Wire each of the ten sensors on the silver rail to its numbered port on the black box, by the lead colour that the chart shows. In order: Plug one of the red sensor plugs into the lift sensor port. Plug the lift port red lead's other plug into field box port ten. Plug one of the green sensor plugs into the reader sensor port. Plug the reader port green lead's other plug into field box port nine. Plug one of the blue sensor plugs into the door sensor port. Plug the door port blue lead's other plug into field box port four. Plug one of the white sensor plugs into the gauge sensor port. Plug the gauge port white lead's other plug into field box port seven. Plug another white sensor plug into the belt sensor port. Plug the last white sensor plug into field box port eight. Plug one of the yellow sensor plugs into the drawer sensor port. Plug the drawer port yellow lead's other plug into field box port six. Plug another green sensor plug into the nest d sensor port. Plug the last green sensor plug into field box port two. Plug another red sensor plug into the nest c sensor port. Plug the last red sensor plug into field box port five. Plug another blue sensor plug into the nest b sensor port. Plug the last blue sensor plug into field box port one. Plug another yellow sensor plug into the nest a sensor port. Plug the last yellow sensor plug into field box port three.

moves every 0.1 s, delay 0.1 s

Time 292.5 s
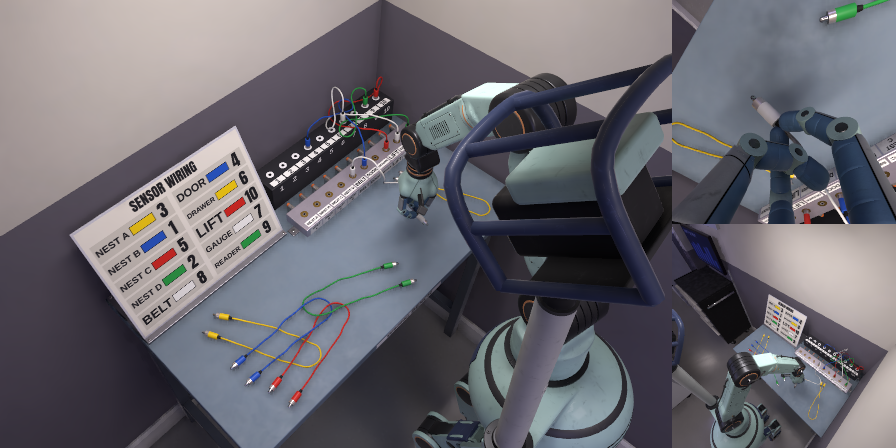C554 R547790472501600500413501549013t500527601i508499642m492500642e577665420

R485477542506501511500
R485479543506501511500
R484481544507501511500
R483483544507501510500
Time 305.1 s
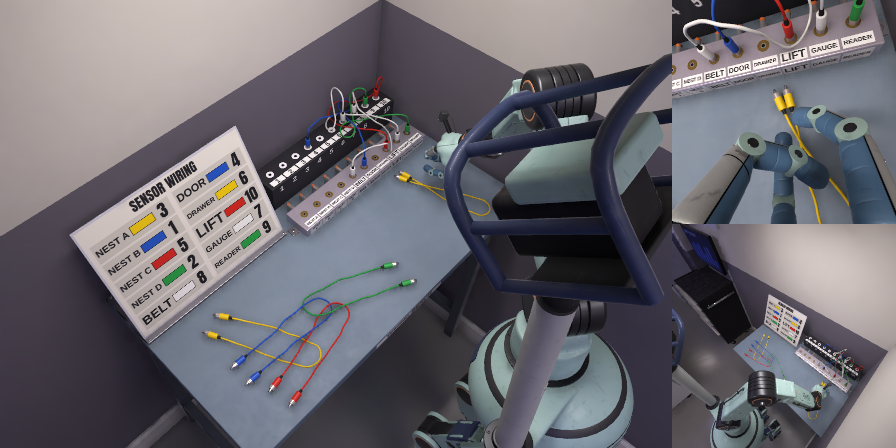C554 R559791511447576538584552514026t500528602i515509647m485508646e592672438

R500516494482519511500
R497517497482519510500
R494517501486515508500
R491516504491510506500
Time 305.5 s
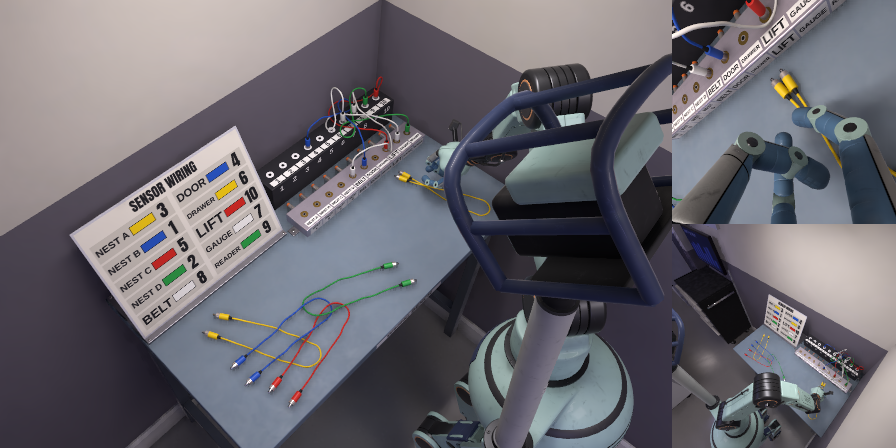C554 R560797509445577534575563479026t500528602i515509647m485508646e593676442

R491515505495506503500
R492512505
R495507502
hold
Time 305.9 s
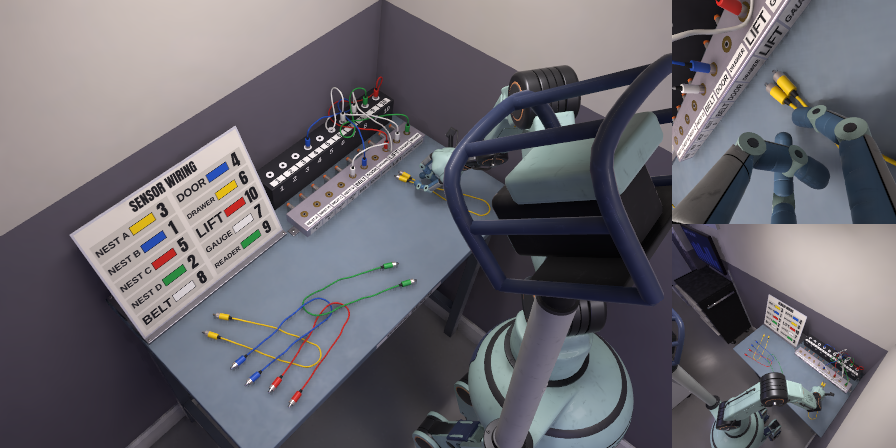C554 R556805510444577532567564462026t500528602i515509647m485508646e591681447

hold
hold
R496500502504499498500
R492501504508499496500
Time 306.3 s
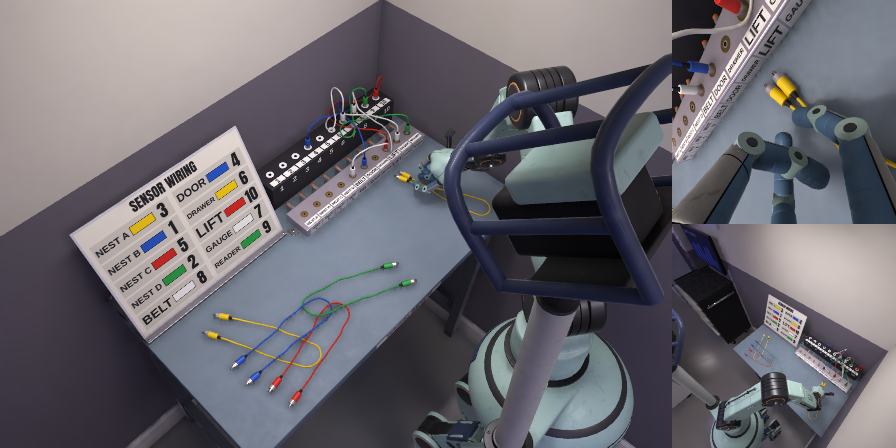C554 R555805510444577532567564462026t500528602i515509647m485508646e590681447

R488501505511498495500
R486502506513498493500
R486502506514498493500
R486502506514498492500
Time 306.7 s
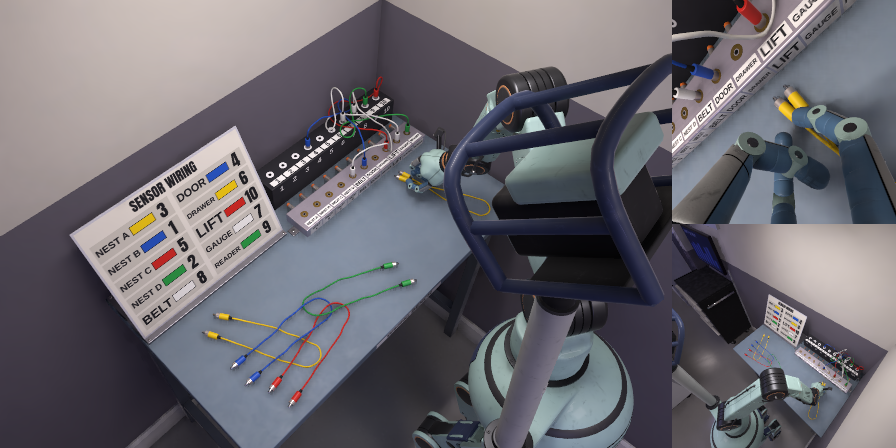C554 R551806513449575542572564474026t500528602i515509647m485508646e586681446

R485502506514498492500
R486503506514498493500
R491506505509499496500
R496508503
